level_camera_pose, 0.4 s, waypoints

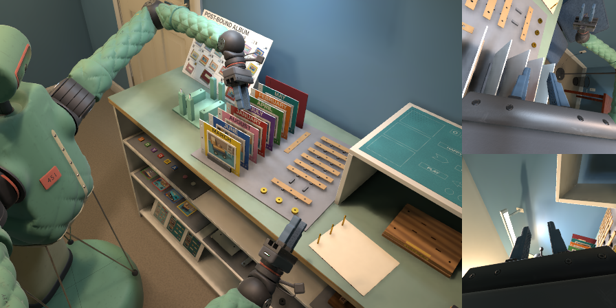R 179 782 603, 55 -52 66, 49 83 25, 31. L 49 718 1027, 20 69 -70, -55 -51 -66, 31. Base. Camera 1758, 1 67 74, 100 -1 0
R545695401555448566549583525031 L512679507520569430445449434031 B500500500

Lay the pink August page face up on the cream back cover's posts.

R551694398555443561544582537031 L507682511523582447438471427032
